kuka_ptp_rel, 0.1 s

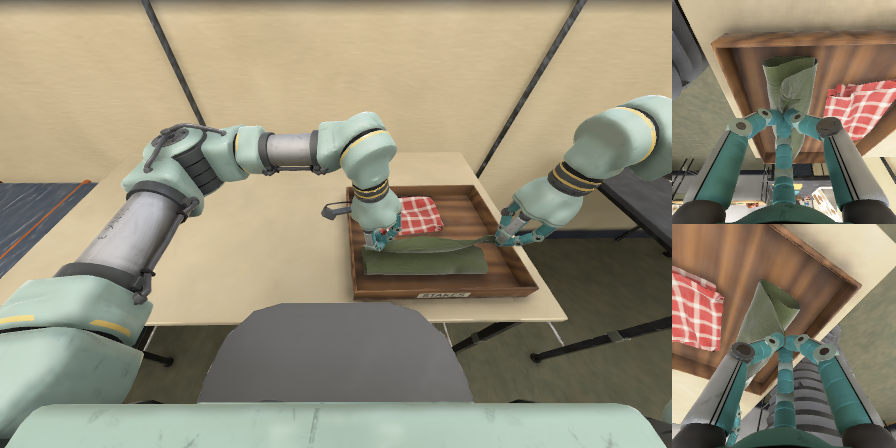R joints 107 74 -100 119 -113 108 10, 389 -365 141, 1 11 -99, -100 0 -1, 0, tips 0 -8 148, 4 6 147, -6 6 149. L joints 88 8 -82 107 -123 99 99, 396 -104 125, 0 -26 -97, 87 48 -13, 0, tips 0 9 147, 7 -6 148, -2 -2 146. Torso joints 281. Base. Head 0 50. Camera 102 -3 532, 64 0 -77, 0 -100 0

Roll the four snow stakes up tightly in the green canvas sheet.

R: PTP_REL {A1 -1.53, A2 1.23, A3 -0.37, A4 1.81, A5 -0.72, A6 -1.77, A7 1.32}
R: GRIP(6.3)
L: PTP_REL {A1 -1.14, A2 -0.09, A3 -0.84, A4 1.44, A5 -1.42, A6 -0.45, A7 1.66}
L: GRIP(1.4)
